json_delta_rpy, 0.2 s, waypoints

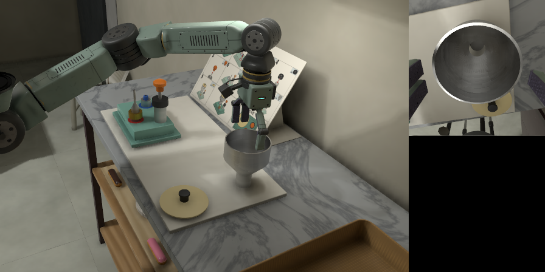R 707 -361 163, 0 0 -100, -40 -91 0, 120. Camera 79 -909 664, 56 64 -53, 77 -64 5

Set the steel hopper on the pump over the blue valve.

{"arm": {"position": {"x": 0.2, "y": -1.4, "z": -9.0}, "rotation": {"roll": 0.0, "pitch": 0.1, "yaw": -0.1}}}
